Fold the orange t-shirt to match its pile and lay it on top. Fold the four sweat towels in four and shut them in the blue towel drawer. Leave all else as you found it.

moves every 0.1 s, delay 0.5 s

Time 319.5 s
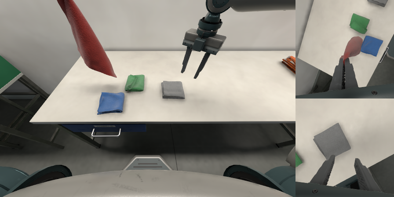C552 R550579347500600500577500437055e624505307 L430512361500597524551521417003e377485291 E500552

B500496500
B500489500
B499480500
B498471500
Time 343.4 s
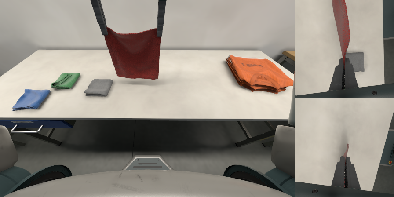C552 R513548378500600500501500400003e576490321 L451546378500600500501500400003e395500317 E500552

hold
L502498499
hold
hold
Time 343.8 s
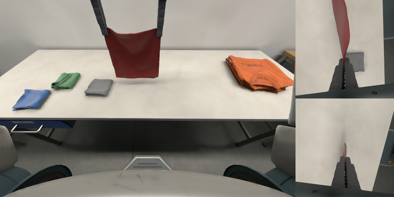C552 R513548378500600500501500400003e576490321 L451546378500600500501500400003e395500317 E500552

hold
hold
hold
hold
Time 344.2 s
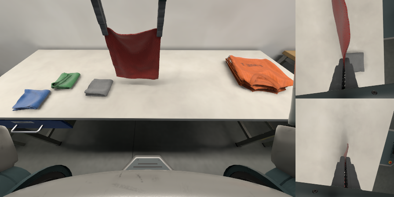C552 R513548378500600500501500400003e576490321 L451546378500600500501500400003e395500317 E500552

hold
hold
hold
hold
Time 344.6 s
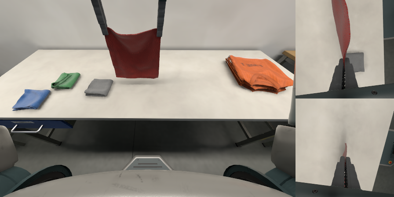C552 R513548378500600500501500400003e576490321 L451546378500600500501500400003e395500317 E500552

hold
hold
hold
hold
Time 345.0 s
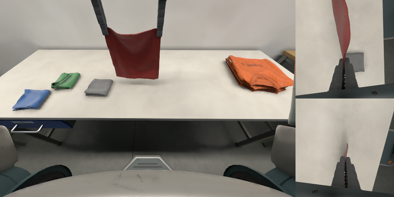C552 R513548378500600500501500400003e576490321 L451546378500600500501500400003e395500317 E500552

hold
hold
hold
R502500508 L500501508
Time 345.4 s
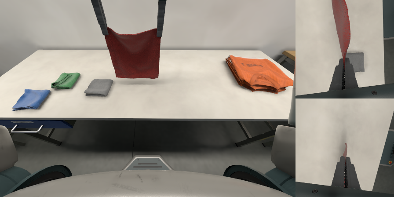C552 R513548378500600500501500400003e576490321 L451546378500600500501500400003e395500317 E500552

R503501519 L499503519
R504504531 L499506530
R505507537 L498510536
R505511534 L499514533
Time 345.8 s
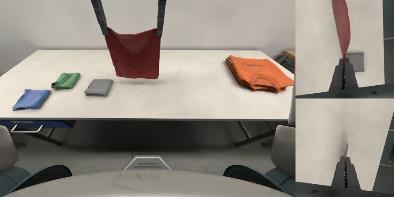C552 R513548378500600500501500400003e576490321 L451546378500600500501500400003e395500317 E500552

R505514525 L498518526e517512514
R503520510 L500523510e504511508
R502526494 L500528496
R501533480 L500533481
